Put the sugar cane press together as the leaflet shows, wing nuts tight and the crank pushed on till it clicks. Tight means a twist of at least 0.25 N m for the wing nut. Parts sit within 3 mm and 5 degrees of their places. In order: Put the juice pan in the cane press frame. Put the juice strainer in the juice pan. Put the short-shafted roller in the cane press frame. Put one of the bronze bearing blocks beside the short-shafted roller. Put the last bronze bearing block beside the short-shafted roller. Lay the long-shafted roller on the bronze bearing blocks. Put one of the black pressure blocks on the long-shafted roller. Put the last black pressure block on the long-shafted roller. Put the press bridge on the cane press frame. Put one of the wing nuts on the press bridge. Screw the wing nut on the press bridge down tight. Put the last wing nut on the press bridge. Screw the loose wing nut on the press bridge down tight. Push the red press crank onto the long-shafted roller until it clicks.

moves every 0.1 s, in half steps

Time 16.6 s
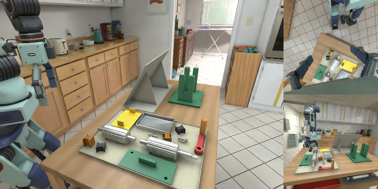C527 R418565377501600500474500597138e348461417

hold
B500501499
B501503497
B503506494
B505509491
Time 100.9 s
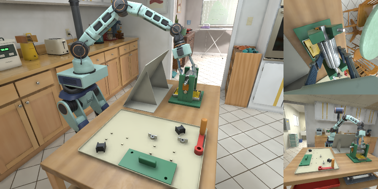C527 R570589479528590467583460461061e471494522

hold
R499506503
hold
hold
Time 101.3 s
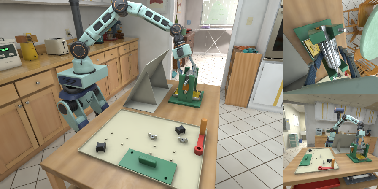C527 R570590479528590467583460461064e471494522

hold
hold
hold
R494488502
R488470507
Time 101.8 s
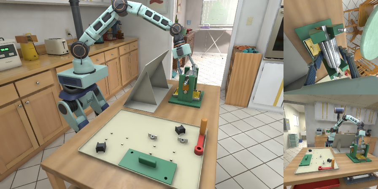C527 R569588480527590467583460461064e471494522

R480444515
R473426514
R464418487
R457424455501500502483
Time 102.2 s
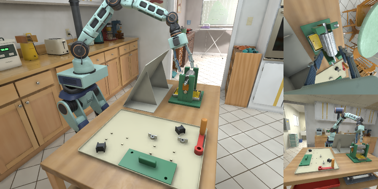C527 R562573479528590467583460461064e463485523

R452446418500498504500
R449472395499494507500
R449488385499492509500
R445494386500492511500
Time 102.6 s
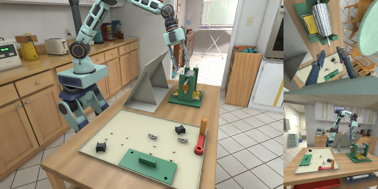C527 R551567456525591468587464465047e456479513

R439498387498492512500
R434500391498490512500
R431502392501488513500
R425506395501488513500
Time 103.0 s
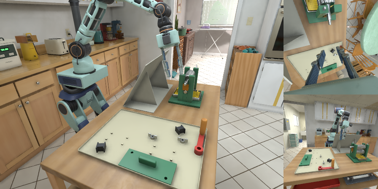C527 R536567432519593470592472473047e453478502

R422508398498490512500
R419510406498490512500
R413512407501490513500
R410514410501490513500
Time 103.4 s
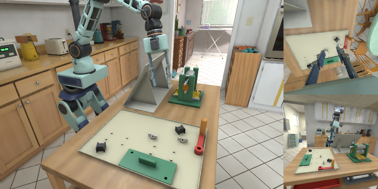C527 R518569411513595471596480480048e449478492

R408516415500488511500
R403518419500488511500
R398522424500490511500
R397526431501490513500
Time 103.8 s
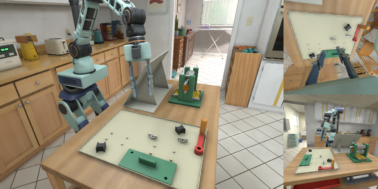C527 R496574394508596472599488489048e444478483

R395530436501488513500
R394534440500488511500
R392540444500490511500
R393546452500492511500
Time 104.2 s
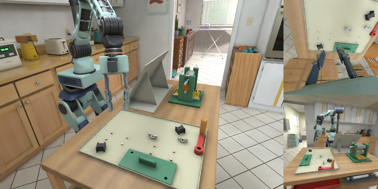C527 R473582381503596474600497497048e438479474

R404558462501494508500
R416566470500496504500
R444562480499498503500
R471550488
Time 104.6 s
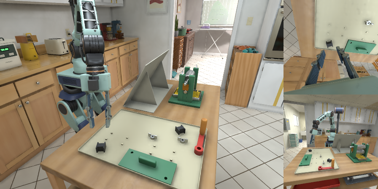C527 R458594376500597474600500500048e435482466

R490532496
R497516499500500500500
R500504500
R500502500
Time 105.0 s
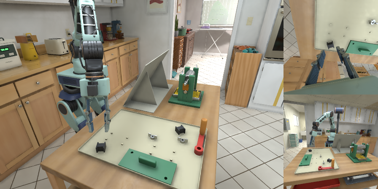C527 R456599375500597474600500500047e435484464

hold
hold
R499512498
R498528496
R500546494
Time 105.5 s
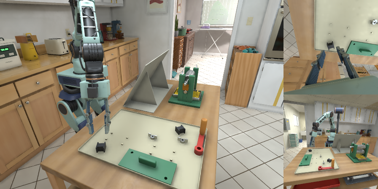C527 R456602375500597474600500500047e436485463

R501554491
R501546493
R500536496
R501528497
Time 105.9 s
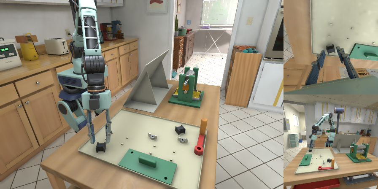C527 R456612373500597474600500500047e438490458

R499522498
R500512500
hold
hold
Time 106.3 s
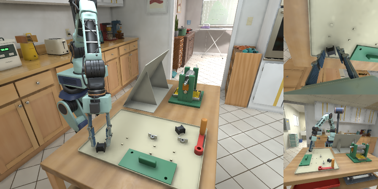C527 R456615373500597474600500500048e438492457

R500500500500500500476
hold
hold
hold
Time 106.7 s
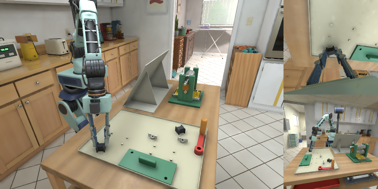C527 R456615373500597474600500500032e438492457

hold
hold
hold
hold
R500486500
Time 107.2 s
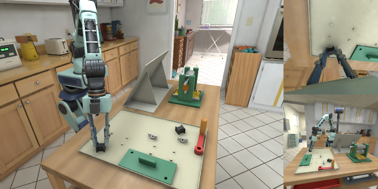C527 R456615373500597474600500500032e438492457

R500470500
R501454502
R507442506
R529426516500498500500
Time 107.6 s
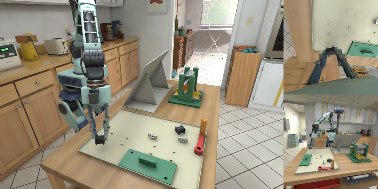C527 R458604374501597474600499500032e437487461

R550418531501494502500
R572424548503488501500
R585434557503484501500
R590444564503480503500
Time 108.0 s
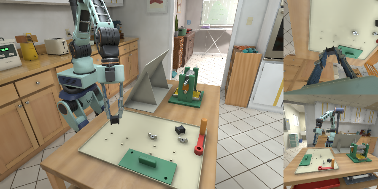C527 R474587385502597475599500510032e438481472

R598448572503476501500
R594456573503474501500
R595460577504472500500
R594466578504474500500
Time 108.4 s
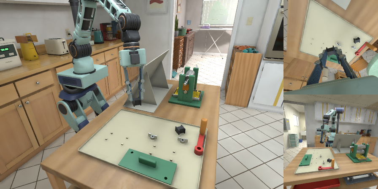C527 R495578401506597478595501530032e440477481

R595468581502472499500
R594468584502472499500
R590470586502472499500
R590474586502472499500
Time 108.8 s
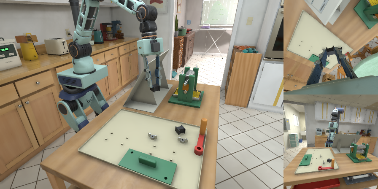C527 R512572417510597480588500547032e443476487

R590476590502472499500
R586478590502472499500
R586478592501472497500
R583480593499474498500
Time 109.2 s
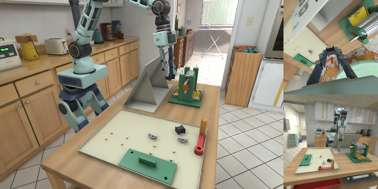C527 R532567437514598483576500565032e448477492

R584482595499472498500
R582484598499472498500
R581484598499472498500
R578486602498472496500
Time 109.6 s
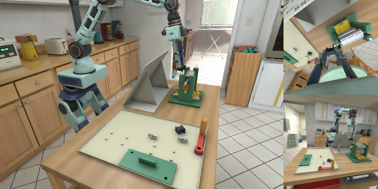C527 R552562462519597486559500581032e455481497

R576490603498474496500
R574494603498478496500
R572500604499480498500
R565508603499486498500
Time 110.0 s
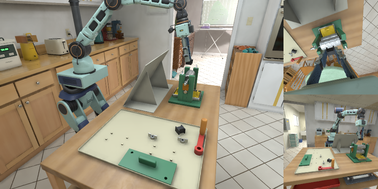C527 R568561484522597489545500589032e464487503

R557516593499490498500
R540524568
R523528538501498497500
R508522514
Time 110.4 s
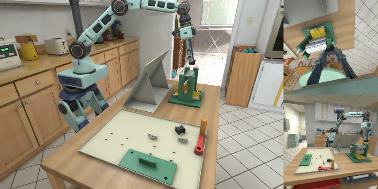C527 R575567497523597489542500591032e471494509

R501510502
R500504500
hold
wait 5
R500502500
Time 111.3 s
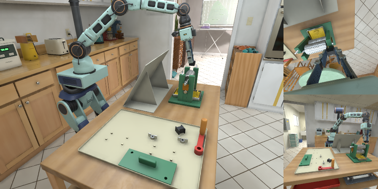C527 R575568497523597489542500591032e471494509

R500506500
R500508500
R500508500
R500510500
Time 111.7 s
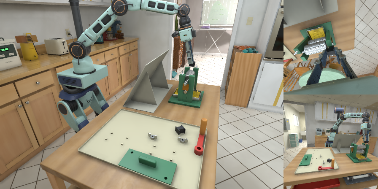C527 R575569497523597489542500591032e472494509

R500510500
R499510498
R499510498
R500510500
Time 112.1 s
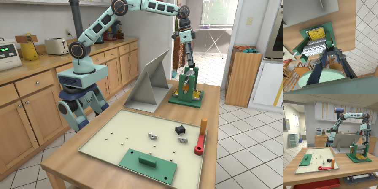C527 R575571497523597489542500591032e472494509

R500508500
R500506500
hold
hold
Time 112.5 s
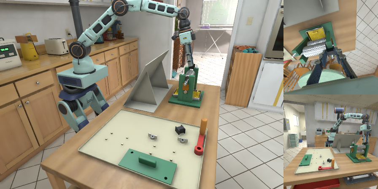C527 R575573497523597489542500591032e472495509

hold
R498506501
R498512501
R500518500
R500520500
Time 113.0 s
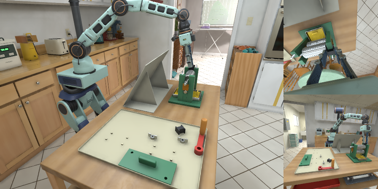C527 R575575497524597489542500591032e472495509

R500518500
R500514500500500500510
R498506501500500500509
R498502501
